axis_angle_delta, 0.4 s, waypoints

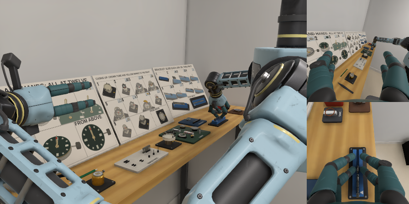R 236 -757 48, -16 -55 -82, -96 28 0, 9, tips 19 -13 131, 19 12 131, -19 12 131, -19 -13 131. L 507 192 280, 10 -99 -7, -97 -11 22, 112, tips 19 66 131, 19 -66 131, -19 -66 131, -19 66 131. Base. Camera 152 664 397, 29 -93 -21, -95 -30 1

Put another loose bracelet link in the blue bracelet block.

right position: -0.3 -0.6 0.0; gripper: 1.3; thumb: 0.0 -0.1 0.0; index: 0.0 0.3 0.1; middle: 0.0 0.3 0.1; ring: 0.0 -0.2 0.1
left position: 0.0 0.0 0.0
base: 0.0 0.0 0.0
